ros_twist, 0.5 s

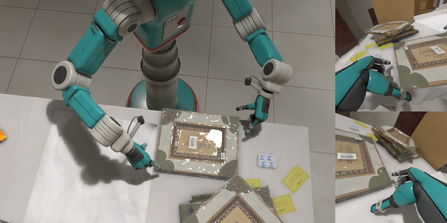R 351 -291 33, 5 43 -90, 99 -11 1, 47, tips 10 -8 81, 10 69 82, 4 29 49, -7 26 44, -14 26 40. L 427 -24 30, -26 -59 -77, -91 42 -1, 47, tips 10 8 81, 10 -69 82, 4 -29 50, -7 -26 44, -14 -25 40. Camera 548 -388 849, -31 24 -92, 62 79 0

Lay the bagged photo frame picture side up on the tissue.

right_twist: {linear: {x: 0.037, y: 0.009, z: -0.031}, angular: {x: 0.18, y: -0.04, z: 0.03}}
right_gripper: {position: 0.046}
right_thumb: {thumb_x: 0.000, thumb_y: 0.000, thumb_z: 0.000}
right_index: {index_x: 0.000, index_y: 0.000, index_z: 0.000}
right_middle: {middle_x: 0.000, middle_y: 0.000, middle_z: 0.000}
right_ring: {ring_x: 0.000, ring_y: 0.000, ring_z: 0.000}
right_little: {little_x: 0.000, little_y: 0.000, little_z: 0.000}
left_twist: {linear: {x: 0.000, y: -0.010, z: -0.027}, angular: {x: 0.00, y: 0.00, z: 0.00}}
left_gripper: {position: 0.047}
left_thumb: {thumb_x: 0.000, thumb_y: 0.000, thumb_z: 0.000}
left_index: {index_x: 0.000, index_y: 0.000, index_z: 0.000}
left_middle: {middle_x: 0.000, middle_y: 0.000, middle_z: 0.000}
left_ring: {ring_x: 0.000, ring_y: 0.000, ring_z: 0.000}
left_little: {little_x: 0.000, little_y: 0.000, little_z: 0.000}
